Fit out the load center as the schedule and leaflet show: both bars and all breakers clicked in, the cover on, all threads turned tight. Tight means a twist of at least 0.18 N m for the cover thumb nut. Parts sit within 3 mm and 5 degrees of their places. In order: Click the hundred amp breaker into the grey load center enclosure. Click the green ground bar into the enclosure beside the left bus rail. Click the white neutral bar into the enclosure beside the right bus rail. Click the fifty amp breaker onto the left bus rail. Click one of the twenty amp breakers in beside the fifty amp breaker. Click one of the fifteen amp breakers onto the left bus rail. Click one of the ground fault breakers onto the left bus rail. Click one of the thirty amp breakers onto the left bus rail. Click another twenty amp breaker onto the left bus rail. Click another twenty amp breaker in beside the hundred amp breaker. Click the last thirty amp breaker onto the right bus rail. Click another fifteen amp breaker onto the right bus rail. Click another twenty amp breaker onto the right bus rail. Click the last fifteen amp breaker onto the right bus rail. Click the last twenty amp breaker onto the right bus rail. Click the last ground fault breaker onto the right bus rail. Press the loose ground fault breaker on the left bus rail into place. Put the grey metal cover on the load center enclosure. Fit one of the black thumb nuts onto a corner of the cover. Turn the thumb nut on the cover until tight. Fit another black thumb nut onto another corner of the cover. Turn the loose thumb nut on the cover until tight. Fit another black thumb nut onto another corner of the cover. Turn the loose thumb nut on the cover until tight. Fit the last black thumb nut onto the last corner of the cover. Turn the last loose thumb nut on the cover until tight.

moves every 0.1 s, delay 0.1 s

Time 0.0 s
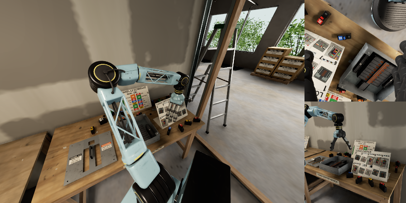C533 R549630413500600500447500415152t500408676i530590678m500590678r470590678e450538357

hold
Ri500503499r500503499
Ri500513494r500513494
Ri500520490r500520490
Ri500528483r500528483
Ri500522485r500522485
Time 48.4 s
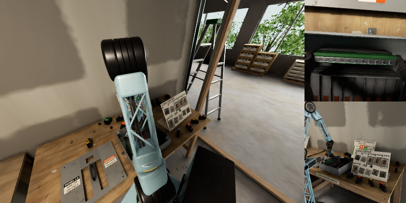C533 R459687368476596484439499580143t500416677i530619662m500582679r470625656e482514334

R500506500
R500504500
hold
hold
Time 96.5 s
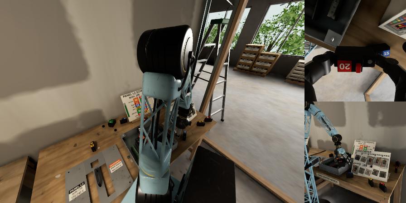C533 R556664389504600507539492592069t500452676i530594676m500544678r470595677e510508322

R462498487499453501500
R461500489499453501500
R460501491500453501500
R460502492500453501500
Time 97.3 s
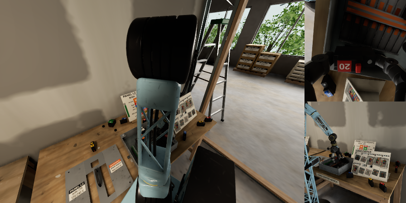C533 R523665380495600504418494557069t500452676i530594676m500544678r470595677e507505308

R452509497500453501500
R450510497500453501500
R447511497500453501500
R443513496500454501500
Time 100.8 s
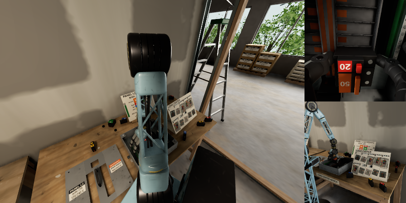C533 R482684380495600496420494440071t500451676i530594676m500546678r470595677e499511332

R499495500t500499500m500500499
R499489499t500497501i500502499m500502500r500502499
R499484498t500488501i500511495m500509500r500511494
R500477500t500479500i500516491m500514500r500517491
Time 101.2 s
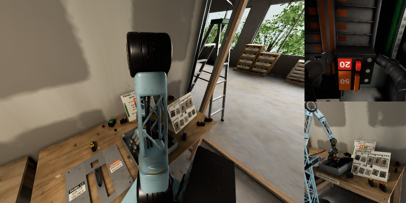C533 R482682379495600497420494440075t500449676i530595676m500548677r470595677e499510329

R502473502i500521488m500513500r500519489
R503472503t500489499i500519487r500516489
R503475502t500497499i500513490r500511491
R502484501i500507494r500509492
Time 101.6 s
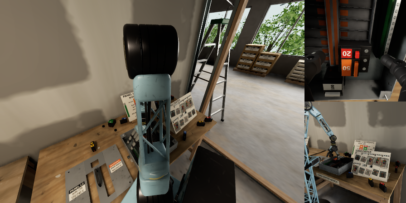C533 R483671380495600497420494440108t500430677i530617664m500561678r470615665e500507318

Rt500502499i500504496
Rt500502500r500504497
Rt500502500r500502498
Rt500502500i500501499 B499500500
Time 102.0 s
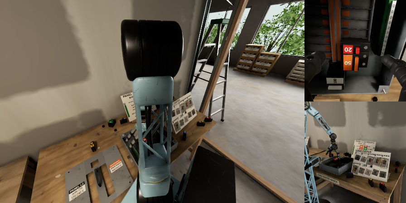C533 R483667380495600497420494440107t500431676i530623658m500562678r470624658e500506314

Rt500503500 B492500500
Rt500503500 B480500500
B465500499
B452500499
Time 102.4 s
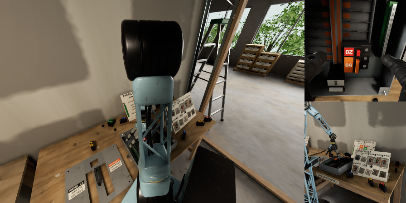C534 R484668380495600496420494440105t500434676i530624657m500562678r470624657e501506313

B443500499
B438500499
B436500499
B439500499
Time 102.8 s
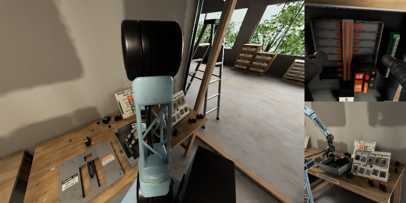C533 R483667380495600497420494440104t500435676i530624657m500562678r470624657e500506314

B446500499
B456500499
B469500500
B485500500
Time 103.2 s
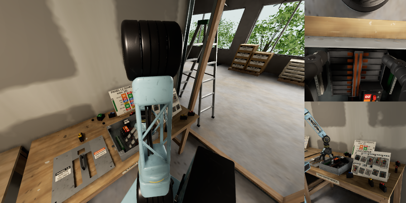C533 R483667380495600497420494440104t500435676i530624657m500562678r470624657e500506314

hold
hold
R512502510499507500500t500502500m500496500
R524504521498516499500t500506500m500494500
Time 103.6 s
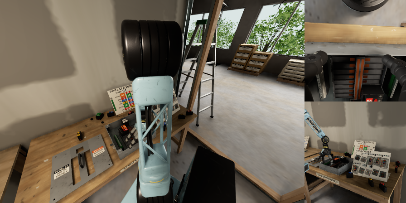C533 R483668380495600497420494440104t500435676i530624657m500562678r470624657e501506314

R533508531496529499500t500509500
R535509533494539498500t500504500m500494500
R536508531494545499500t500502500
R534507530494545499500
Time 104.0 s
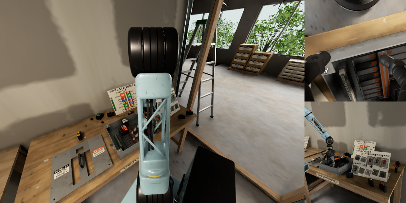C533 R495670391494600493404492474092t500441676i530624657m500556678r470624657e502509325

R532507528494545501500t500502500
R530506527494545502500t500503500
R530506526495545503500t500499500m500498500
R530506526495545503500t500504500i500499501m500491500r500499502
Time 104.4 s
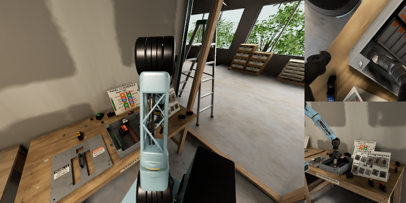C533 R508673402487599490408492538089t500442676i530624657m500554678r470624657e505514339

R529507525496545504500t500501500i500501500m500500501r500501500
R530507525497545505500t500502500m500499500
R531507526499545506500t500501500m500504500
R533506527500545506500i500499501
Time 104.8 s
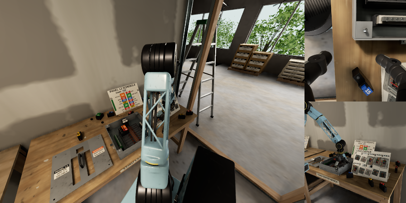C533 R520676413476597495451492587084t500443676i530626656m500551678r470625656e510519348

R535507529501544507500
R535508529502541506500
R528510525502532504500m500501500
R518511519502521503500
